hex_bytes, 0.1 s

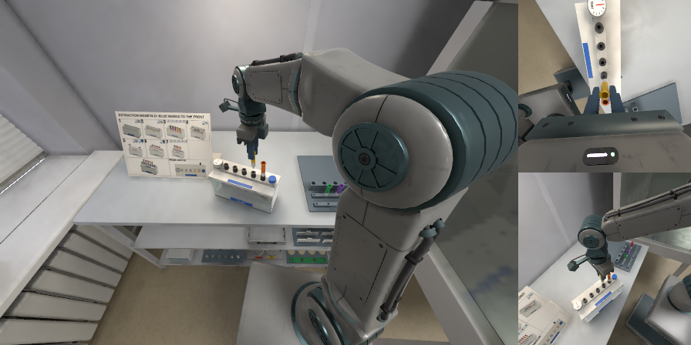R -20 379 433, 0 100 0, 36 0 93, 18. Base. Camera 641, 0 74 68, 100 0 0

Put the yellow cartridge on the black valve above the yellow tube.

8057FD80E800800800FFF800800800
